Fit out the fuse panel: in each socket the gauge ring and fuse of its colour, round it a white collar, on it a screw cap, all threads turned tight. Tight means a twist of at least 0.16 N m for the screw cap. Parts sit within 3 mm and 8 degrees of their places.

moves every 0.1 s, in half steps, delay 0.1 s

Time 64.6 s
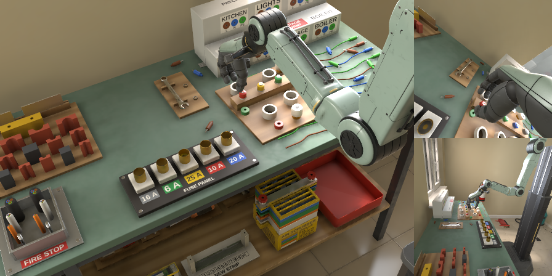C546 R511706510500600499454501589030t519531648i531580650m508580650r487549580e567662409

R572514584
R562532569
R546550551
R526556530
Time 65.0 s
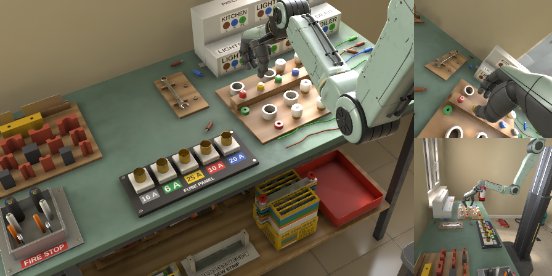C546 R524713526500600499454501589030t519531648i531580650m508580650r487549580e567660419

R513552515
R504538504
R500518500
R499506499
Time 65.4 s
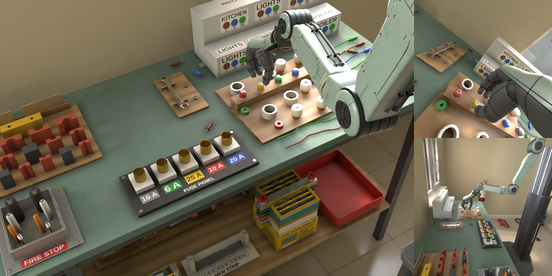C546 R526721528500600500454500589030t519531648i531580650m508580650r487549580e567659421

hold
hold
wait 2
R500506500m500499500
R500514500t500504499i499498500m500497499r500500499
